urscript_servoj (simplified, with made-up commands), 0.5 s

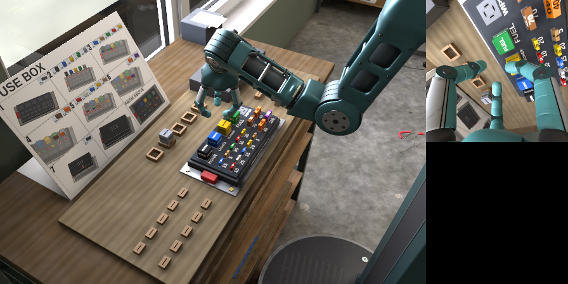R joints 3 8 106 -37 -92 -121, 452 -88 99, 6 -1 -100, -35 94 -3, 37, tips 0 -28 152, 21 12 151, -24 14 152. Torso joints 750. Base. Camera 192 638 756, 25 -66 -71, -94 -35 -1
servoj([0.0549, 0.1417, 1.8510, -0.6408, -1.6021, -2.1165])
rq_move(191)
set_thumb([0.000, -0.028, 0.152])
set_index([0.021, 0.012, 0.151])
set_middle([-0.024, 0.014, 0.152])
set_torso([0.750])
set_base([0.000, 0.000, 0.0000])

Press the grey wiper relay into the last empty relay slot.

servoj([-0.1085, 0.4364, 1.3611, -0.6799, -1.5788, -1.8974])
rq_move(183)
set_thumb([0.000, -0.029, 0.152])
set_index([0.024, 0.014, 0.152])
set_middle([-0.026, 0.014, 0.152])
set_base([0.000, 0.000, 0.0001])
